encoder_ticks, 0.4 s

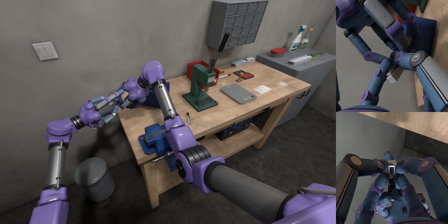R joints 47 -11 69 59 -108 -105, 792 1 159, 35 57 -75, -87 49 -3, 19, tips 0 -21 177, 18 3 177, 2 18 177, -18 -3 177. L joints 28 1 76 -117 73 138, 769 34 187, 49 -87 0, -70 -39 -60, 0, tips 0 9 179, 116 0 177, 1 -10 179, -116 0 177. Camera 101 -25 658, 72 -23 -65, -30 -95 0
2581,1920,2834,2715,821,854,19,0,-21,177,18,3,177,2,18,177,-18,-3,177,2368,2060,2909,721,2878,3621,0,0,9,179,116,0,177,1,-10,179,-116,0,177

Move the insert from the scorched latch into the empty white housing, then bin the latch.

2581,1919,2835,2715,820,854,4,1,-13,173,9,-8,172,-8,9,172,-9,7,172,2370,2065,2896,745,2881,3605,0,0,1,175,115,0,177,1,2,172,-115,0,177
